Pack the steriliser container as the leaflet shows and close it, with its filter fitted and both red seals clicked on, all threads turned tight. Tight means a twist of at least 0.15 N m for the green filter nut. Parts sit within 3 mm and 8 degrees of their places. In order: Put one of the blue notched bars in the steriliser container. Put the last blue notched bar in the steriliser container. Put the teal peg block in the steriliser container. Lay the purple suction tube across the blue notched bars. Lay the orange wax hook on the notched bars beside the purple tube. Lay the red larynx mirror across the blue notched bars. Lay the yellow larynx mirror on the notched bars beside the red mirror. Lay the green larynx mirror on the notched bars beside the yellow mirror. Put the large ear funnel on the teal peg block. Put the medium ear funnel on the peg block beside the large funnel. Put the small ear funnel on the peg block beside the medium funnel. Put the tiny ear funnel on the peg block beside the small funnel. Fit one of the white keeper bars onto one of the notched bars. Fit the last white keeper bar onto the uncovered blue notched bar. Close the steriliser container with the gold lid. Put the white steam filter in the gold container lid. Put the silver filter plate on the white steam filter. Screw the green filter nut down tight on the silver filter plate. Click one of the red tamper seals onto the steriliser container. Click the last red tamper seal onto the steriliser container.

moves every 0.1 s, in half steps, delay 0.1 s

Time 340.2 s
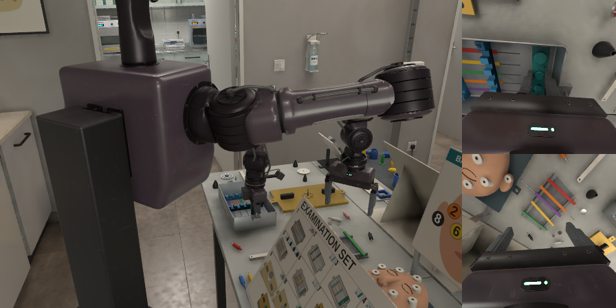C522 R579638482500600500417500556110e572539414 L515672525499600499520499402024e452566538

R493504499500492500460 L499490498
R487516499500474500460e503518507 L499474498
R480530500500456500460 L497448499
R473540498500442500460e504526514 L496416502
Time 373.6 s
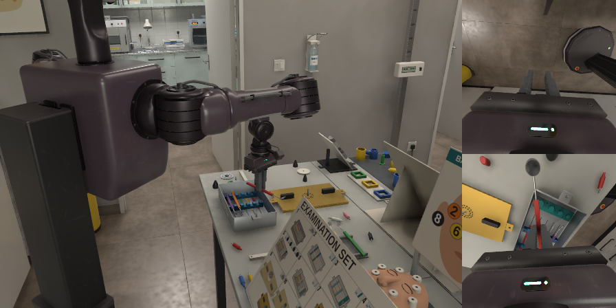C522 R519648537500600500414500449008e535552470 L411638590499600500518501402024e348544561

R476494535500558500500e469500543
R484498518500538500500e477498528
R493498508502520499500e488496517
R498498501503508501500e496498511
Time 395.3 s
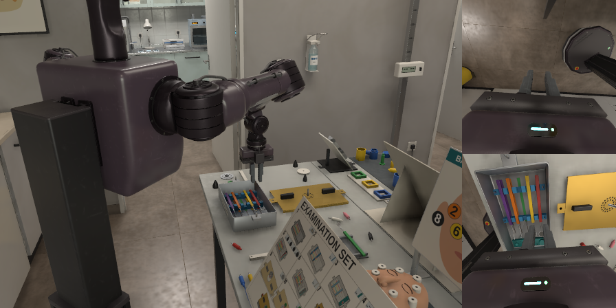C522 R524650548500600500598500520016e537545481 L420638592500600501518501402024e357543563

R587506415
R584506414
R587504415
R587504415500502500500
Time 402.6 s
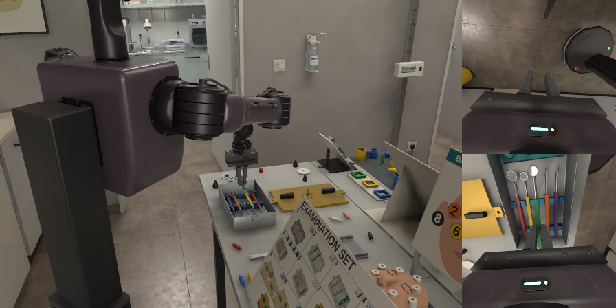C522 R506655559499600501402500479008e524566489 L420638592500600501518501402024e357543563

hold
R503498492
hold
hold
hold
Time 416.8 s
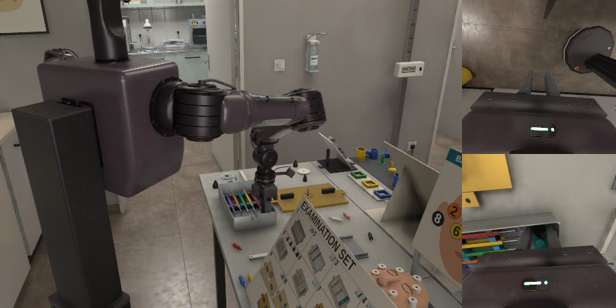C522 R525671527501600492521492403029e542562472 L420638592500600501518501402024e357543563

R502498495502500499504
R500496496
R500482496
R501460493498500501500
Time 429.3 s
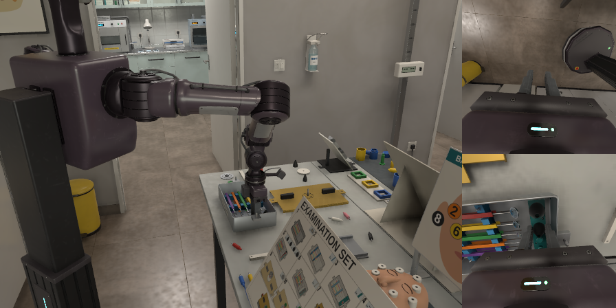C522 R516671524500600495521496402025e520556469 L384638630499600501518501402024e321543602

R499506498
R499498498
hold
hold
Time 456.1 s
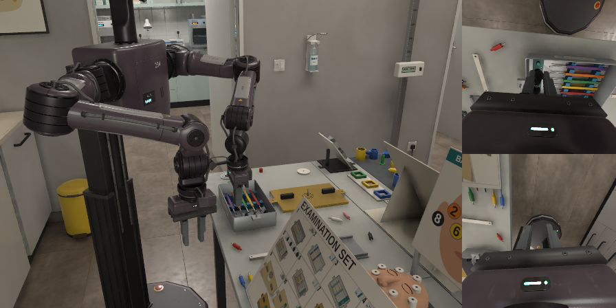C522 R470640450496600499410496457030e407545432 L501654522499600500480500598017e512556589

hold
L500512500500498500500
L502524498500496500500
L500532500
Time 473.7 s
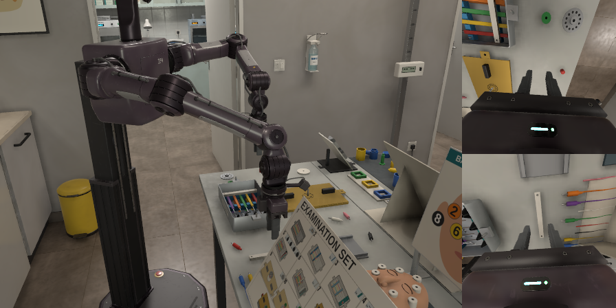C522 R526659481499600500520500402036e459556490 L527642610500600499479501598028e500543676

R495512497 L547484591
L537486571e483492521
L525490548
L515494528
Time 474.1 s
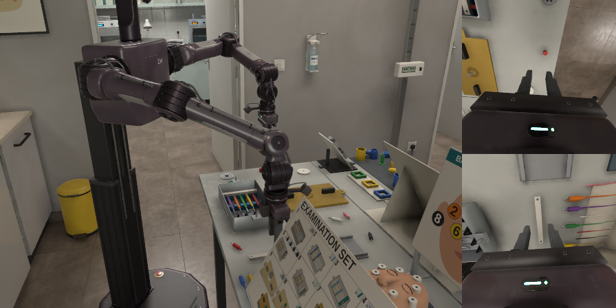C522 R526661481500600500520500402036e459558491 L537639629500600499479501598028e495542684

L504496513
hold
hold
hold
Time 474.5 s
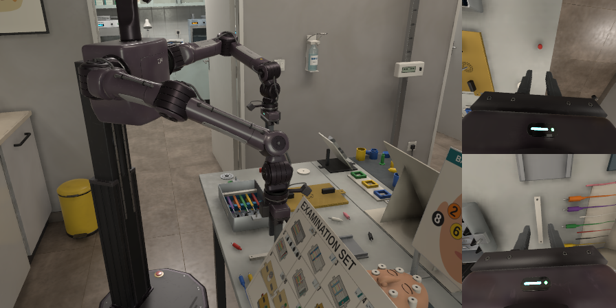C522 R526662481500600500520500402036e459558491 L539639631500600500479500598028e494542684

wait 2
R492498499 L497498494
L495498495
L495498497
hold
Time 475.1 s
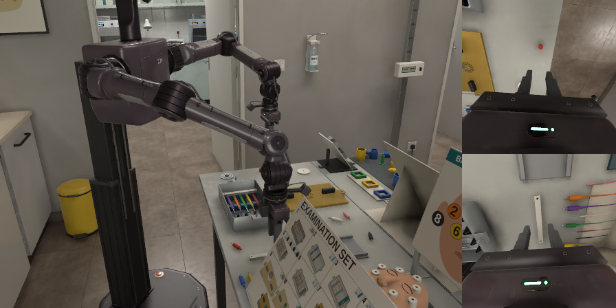C522 R526662480500600500520500402036e459557490 L538639631500600500479500598028e494542684

hold
R490516500
R483534497500502500500
R483546497
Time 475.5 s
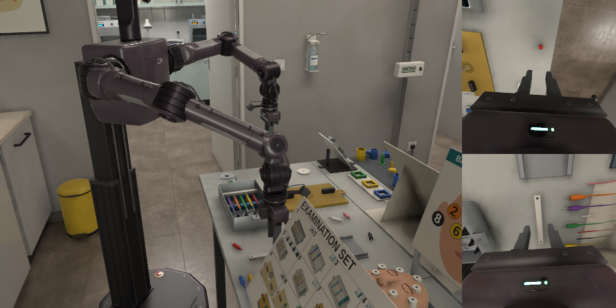C522 R525665480500600500520500402036e458560490 L538639631500600500479500598028e494542684

R487546498
R492538499
R494528499
R496516501
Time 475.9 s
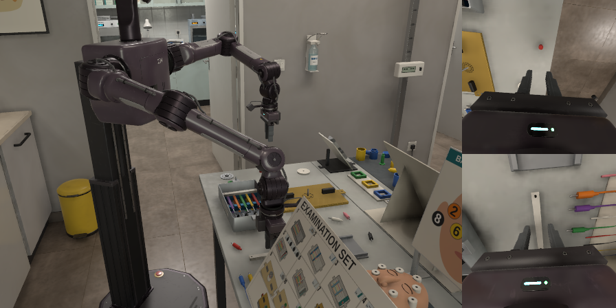C522 R524674480499600500519500402036e459566493 L538639631500600500479500598028e494542684

R496508501
hold
hold
R494496499500500498464
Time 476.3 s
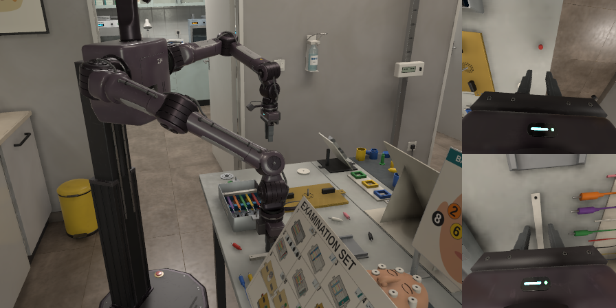C522 R524676480500600500519500402036e459567494 L538639631500600500479500598028e494542684

hold
hold
hold
hold
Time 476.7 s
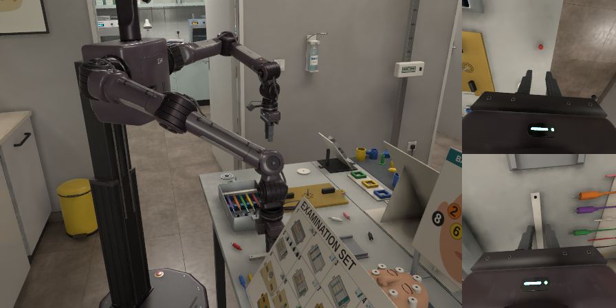C522 R524675480500600500520500402013e459567493 L538639631500600500479500598028e494542684

hold
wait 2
R496468501
R496436501
R495412505
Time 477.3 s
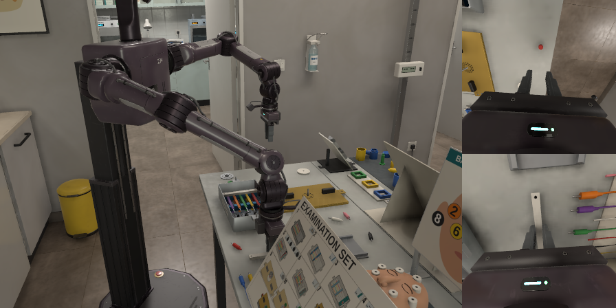C522 R524671480501600500519499402013e458561489 L538639631500600500479500598028e494542684

R489410518500500502500
R484430546
R479460575
R475482598
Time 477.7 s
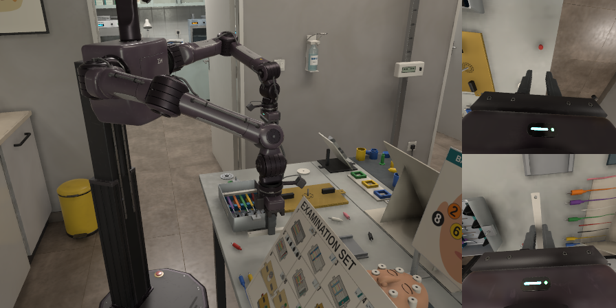C522 R522655487500600500519500402013e454551484 L538639631500600500479500598028e494542684

R472492608
R471498613
R471500615
R469500615500498500500
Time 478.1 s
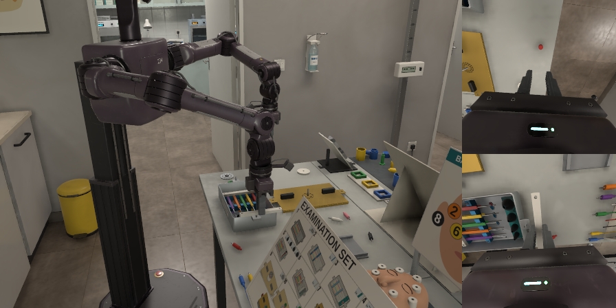C522 R517653511500600499519499402013e456551486 L538639631500600500479500598028e494542684

R471498613
R471498613502498502500
R470500609
R475500590
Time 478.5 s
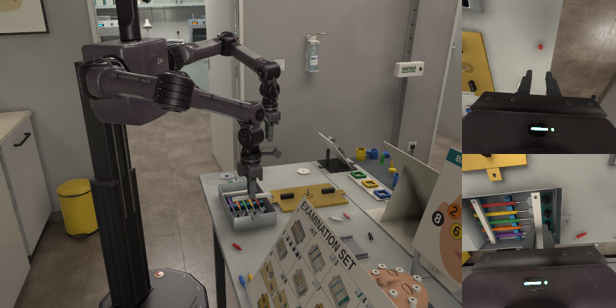C522 R511653536499600500521500402013e461553494 L538639631500600500479500598028e494542684

R483500564
R488504537
R493506516
R496504503
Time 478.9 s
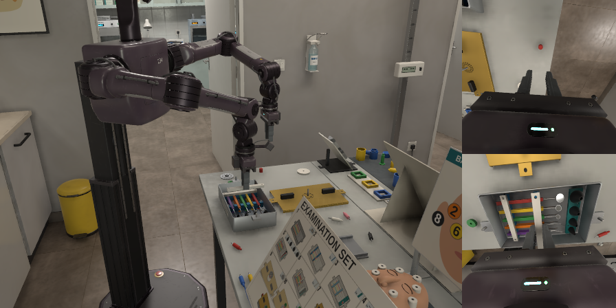C522 R508654549499600500521500402013e464555498 L538639631500600500479500598028e494542684

hold
hold
hold
hold
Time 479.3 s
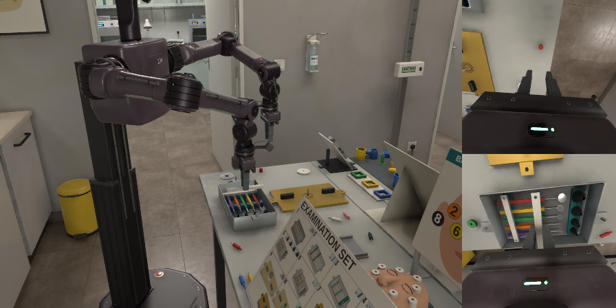C522 R508655549499600500521500402013e464555499 L538639631500600500479500598028e494542684

hold
R498498498
R500498498
hold
hold
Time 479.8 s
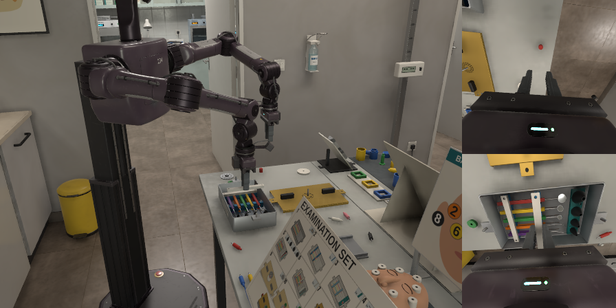C522 R508655549499600500521500402013e464555499 L538639631500600500479500598028e494542684

hold
R493510497500500498500
R491522494498500498500
R493534495
R498538498
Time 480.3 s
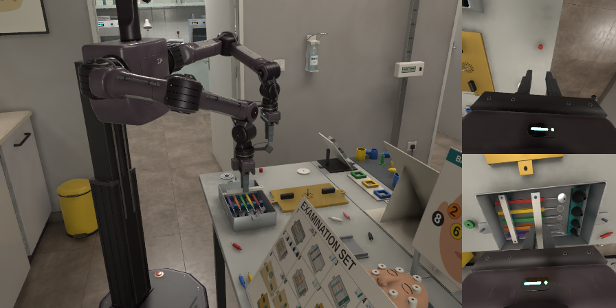C522 R508658548500600499521499402013e464557499 L538639631500600500479500598028e494542684

R498534498
R496524499
R496514499
R498508498
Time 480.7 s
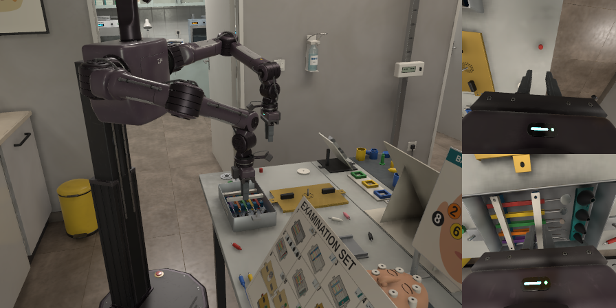C522 R508665548500600499521499402013e464561500 L538639631500600500479500598028e494542684

Re503498508
hold
hold
hold
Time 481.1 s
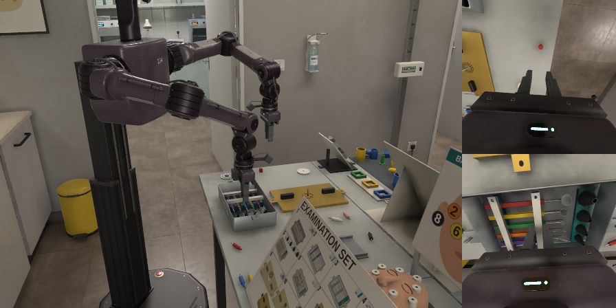C522 R508666548500600499521499402013e464560501 L538639631500600500479500598028e494542684

R496500501502500500500
R498502500
R498504500
R496508501
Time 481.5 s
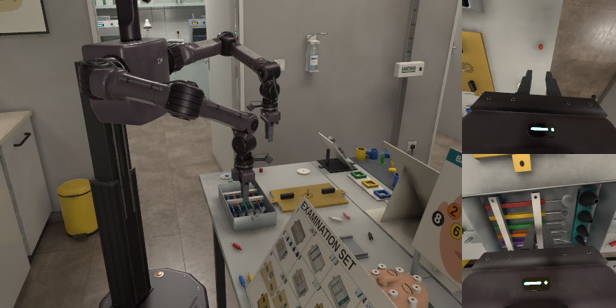C522 R508667549500600500521500402013e464561501 L538639631500600500479500598028e494542684

R496510499
R498510498
R498510498
R498508500
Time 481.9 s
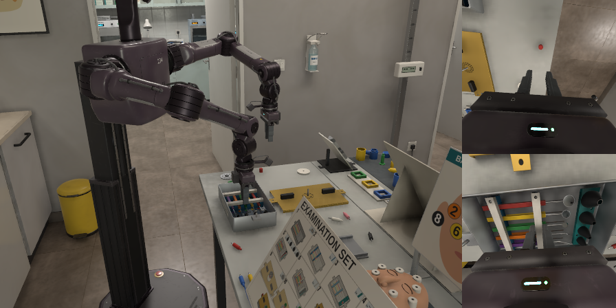C522 R508669549500600500521500402013e464562502 L538639631500600500479500598028e494542684

R498504498
R498498498
hold
hold
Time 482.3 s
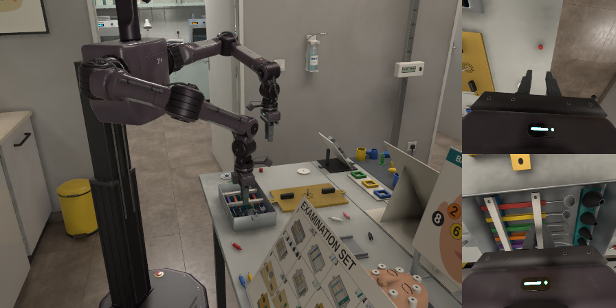C522 R508669549500600500521500402013e464562502 L538639631500600500479500598028e494542684

hold
hold
hold
R498498500500500500515
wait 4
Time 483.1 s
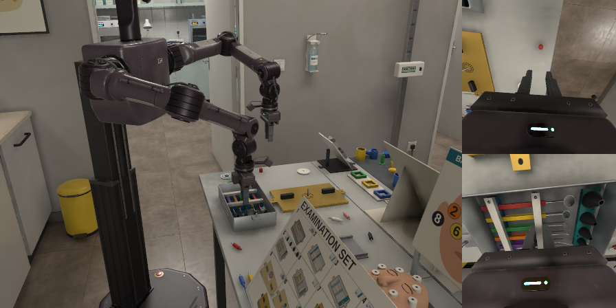C522 R508669549500600500521500402020e464562502 L538639631500600500479500598028e494542684

hold
R496492499
R495476497
R495452497
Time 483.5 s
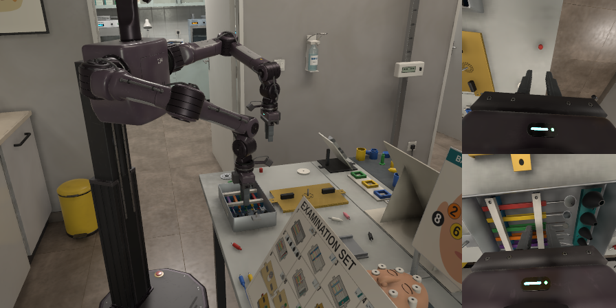C522 R508668549500600500521500402028e464561501 L538639631500600500479500598028e494542684

R495422495
R491410481
R480426453
R466450423
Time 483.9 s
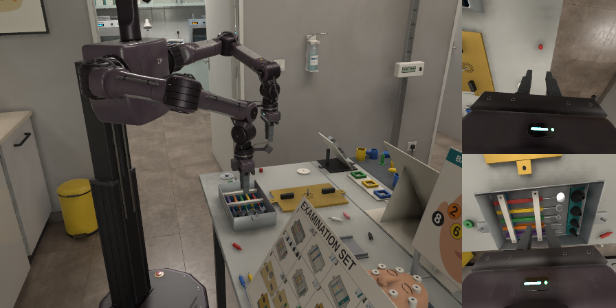C522 R507652546500600500521500402028e461552493 L538639631500600500479500598028e494542684

R458470400
R452480389
R449486385
R452484387e423480434
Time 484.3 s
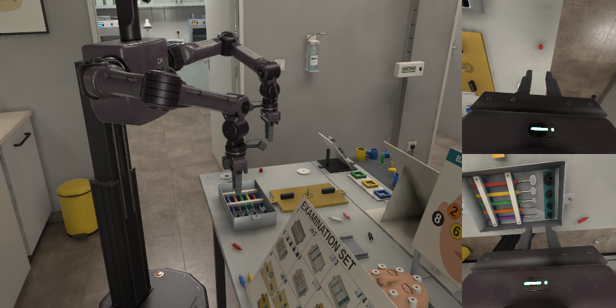C522 R498646524500600500521500402028e446547475 L538639630500600500479500598028e494542684

R452484387e421480443
R454484386e418486449 L498500490500492500540
R452486387e415488456 L503506461500474500540
R451486385 L510512429500456500540
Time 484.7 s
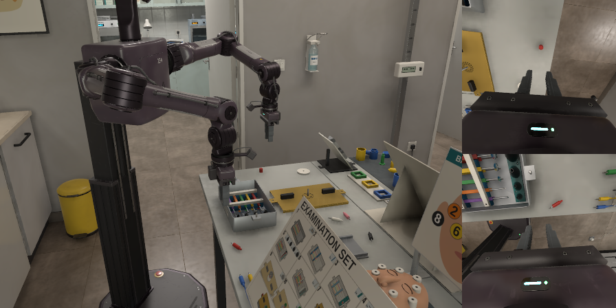C522 R488642499500600500521500402028e426543463 L538639629500600499474500597028e496542681

R453486384 L513518402502438500540
R457486392 L514520386502428500538
R464488413 L516522381500424500500
R471492440 L514522384500424498500e538526392
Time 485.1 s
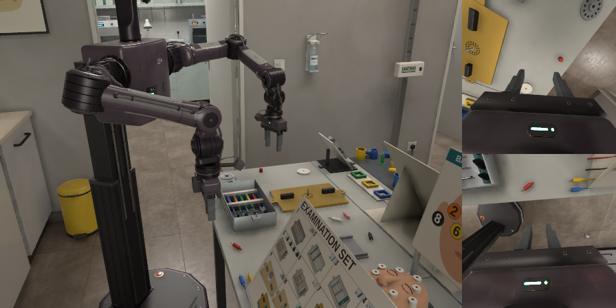C522 R478640475500600500521500402028e410543458 L542643607499600500432499574073e507546662

R482494467 L514522386500424498500e531526387
R491494483 L517522387500422498500
L517522387500422500500
L514520394500430500500
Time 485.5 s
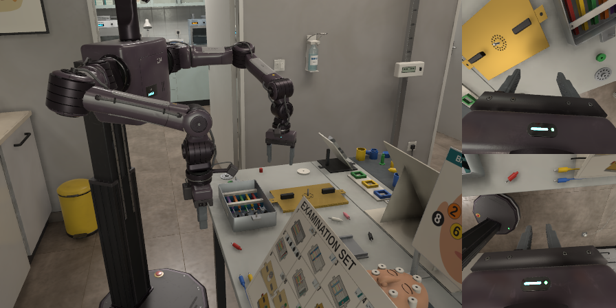C522 R475639467500600500521500402028e407543457 L546649581500600501403499523076e511553637

L509516415498444498500
L506510442498458498500
L505504469500474498500
L502502486500488500500
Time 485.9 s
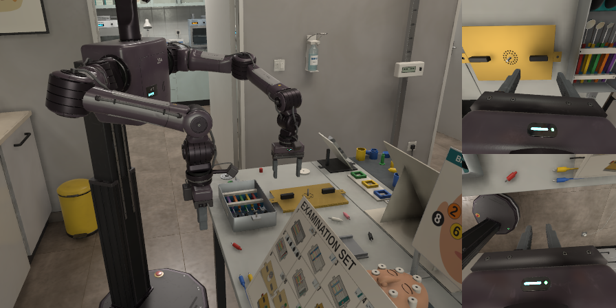C522 R475639467500600500521500402028e407543457 L548652563499600500401499484076e509558621

L499500496500496500500
hold
hold
hold
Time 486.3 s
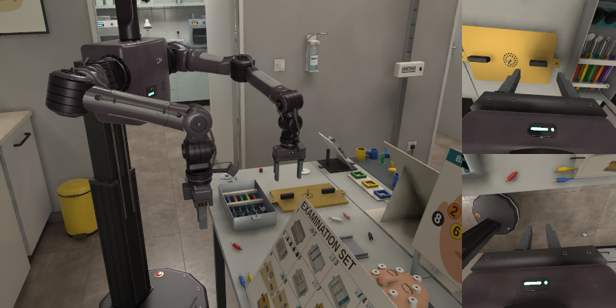C522 R475639467500600500521500402028e407543457 L548653562499600501402499481076e509559619

hold
L499498504
R499498504 L499498508
R499498506
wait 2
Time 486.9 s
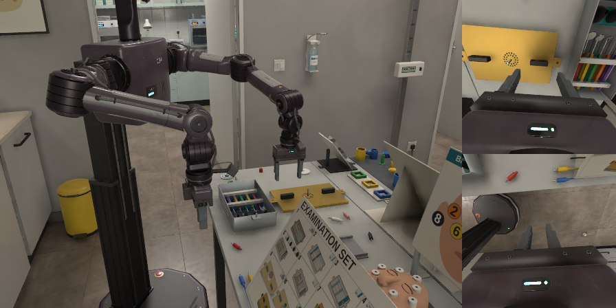C522 R475639468500600500521500402028e407543457 L549653562499600500402499481076e509559620

hold
L497514505
L497534505498498498500
L496552503
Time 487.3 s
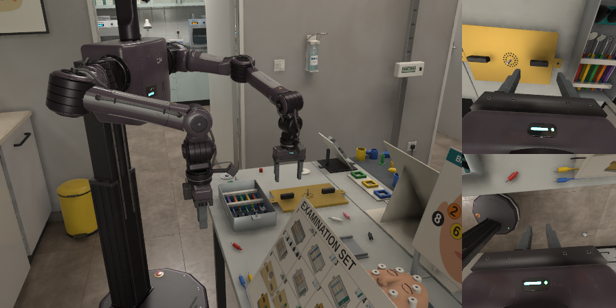C522 R475639468500600500521500402028e407543457 L549656562500600500402500481076e509561620

L496558503
L496554503
L498546502
L496534503
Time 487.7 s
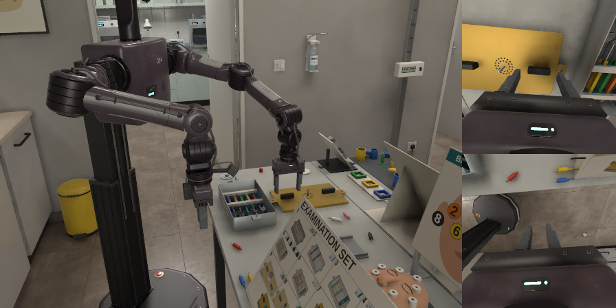C522 R475639468500600500521500402028e407543457 L549668562500600500402500480076e506568615

L497524505
L497514505
L497508505
hold
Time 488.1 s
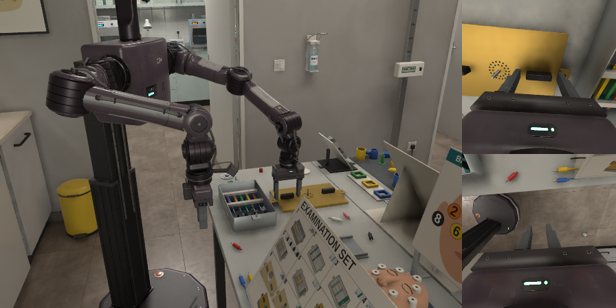C522 R475639468500600500521500402028e407543457 L549672562500600500402500480076e505570614

hold
L496498503500498500460
L496498503500498500460
L496498503500500500460
hold
